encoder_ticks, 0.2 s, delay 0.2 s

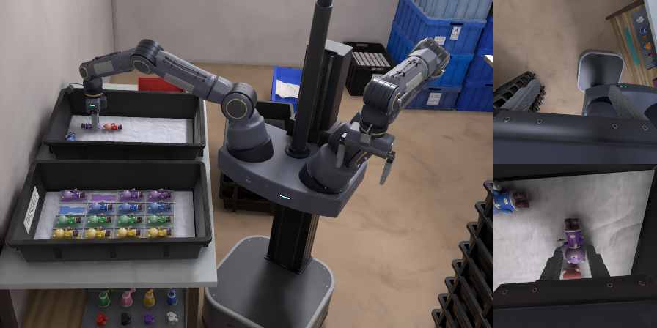R joints 68 53 -33 51 32 66 -44, 160 -767 26, 8 7 -99, -79 -61 -10, 38. L joints -17 -13 -11 103 -22 91 6, 300 299 376, 0 0 -100, 0 -100 0, 110. Torso joints 518. Base. Camera 1458 532 1184, -73 -35 -59, -50 86 9
2821,2649,1667,2630,2417,2801,1551,38,1854,1905,1922,3223,1794,3088,2119,110,518,0,0,2048

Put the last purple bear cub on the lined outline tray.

2823,2642,1668,2631,2419,2809,1548,22,1854,1905,1922,3223,1794,3087,2119,110,518,0,0,2048
